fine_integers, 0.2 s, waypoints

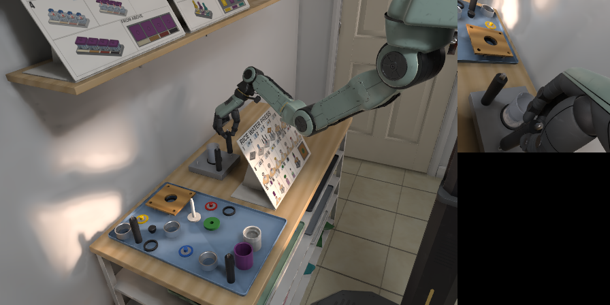R 743 -125 151, 0 0 -100, 67 74 0, 16, tips 19 38 149, 31 72 149, 8 74 149, -13 52 68. Base. Camera -70 902 877, 53 -66 -53, -80 -59 -6
74321,-12511,15112,-11305,-29311,15,1605,1939,3789,14882,3083,7204,14937,766,7405,14898,-1349,5217,6771,0,0,0

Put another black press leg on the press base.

73930,-12573,14299,-11346,-29400,117,74,1956,4810,14629,3033,6797,14852,768,6844,14759,-1348,5158,6763,1,0,-2
